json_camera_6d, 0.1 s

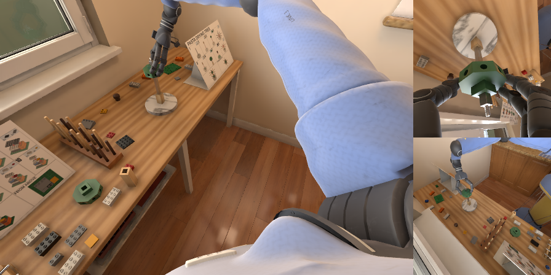R -260 -345 887, -43 81 40, 42 57 -71, 80, tips 0 -52 176, 15 54 179, -15 47 178. Base. Camera 687, 0 -65 -76
{"arm": {"position": [-0.260, -0.345, 0.887], "rotation": [0.801, 0.135, 0.583, 0.416, 0.574, -0.705], "gripper": 0.080, "thumb": [0.000, -0.052, 0.176], "index": [0.015, 0.054, 0.179], "middle": [-0.015, 0.047, 0.178]}, "base": [0.000, 0.000, 0.000]}

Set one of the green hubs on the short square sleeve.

{"arm": {"position": [-0.260, -0.327, 0.907], "rotation": [0.801, 0.135, 0.583, 0.416, 0.575, -0.705], "gripper": 0.065, "thumb": [0.000, -0.032, 0.174], "index": [0.015, 0.032, 0.176], "middle": [-0.015, 0.033, 0.176]}, "base": [0.000, 0.000, 0.000]}
